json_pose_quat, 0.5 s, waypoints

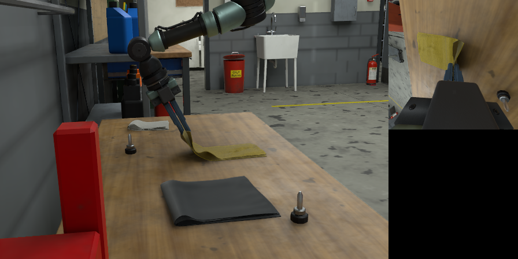R 487 43 824, -43 14 -89, 85 -27 -45, 3. Camera 1037 1028 1104, -49 -84 -24, -86 51 -3
{"arm": {"position": [0.487, 0.043, 0.824], "rotation": [0.187, -0.785, -0.575, 0.134], "gripper": 0.003}}

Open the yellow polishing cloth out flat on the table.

{"arm": {"position": [0.504, 0.037, 0.775], "rotation": [0.173, -0.789, -0.584, 0.083], "gripper": 0.013}}
